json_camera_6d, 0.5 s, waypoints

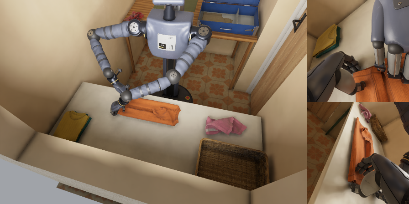R -213 -32 1362, 4 77 63, 85 30 -42, 34, tips 14 22 124, 21 72 125, 4 72 125, -12 72 122, -28 74 109. L -242 63 1301, 12 56 82, 99 -1 -14, 35, tips 15 -22 124, 21 -72 125, 4 -72 125, -12 -73 122, -28 -74 109. Base. Camera 1110, -6 -56 -82
{"right": {"position": [-0.213, -0.032, 1.362], "rotation": [0.520, -0.556, 0.648, 0.853, 0.302, -0.425], "gripper": 0.034, "thumb": [0.014, 0.022, 0.124], "index": [0.021, 0.072, 0.125], "middle": [0.004, 0.072, 0.125], "ring": [-0.012, 0.072, 0.122], "little": [-0.028, 0.074, 0.109]}, "left": {"position": [-0.242, 0.063, 1.301], "rotation": [0.067, -0.827, 0.558, 0.990, -0.013, -0.138], "gripper": 0.035, "thumb": [0.015, -0.022, 0.124], "index": [0.021, -0.072, 0.125], "middle": [0.004, -0.072, 0.125], "ring": [-0.012, -0.073, 0.122], "little": [-0.028, -0.074, 0.109]}, "base": [0.000, 0.000, 0.000]}

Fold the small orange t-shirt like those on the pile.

{"right": {"position": [-0.211, -0.029, 1.364], "rotation": [0.520, -0.559, 0.646, 0.853, 0.295, -0.431], "gripper": 0.000, "thumb": [0.017, 0.051, 0.116], "index": [0.020, 0.056, 0.122], "middle": [0.004, 0.063, 0.123], "ring": [-0.012, 0.066, 0.122], "little": [-0.028, 0.068, 0.109]}, "left": {"position": [-0.241, 0.065, 1.302], "rotation": [0.067, -0.828, 0.557, 0.990, -0.014, -0.140], "gripper": 0.000, "thumb": [0.018, -0.057, 0.112], "index": [0.021, -0.054, 0.120], "middle": [0.004, -0.062, 0.122], "ring": [-0.012, -0.065, 0.122], "little": [-0.027, -0.068, 0.109]}, "base": [0.000, 0.000, 0.000]}
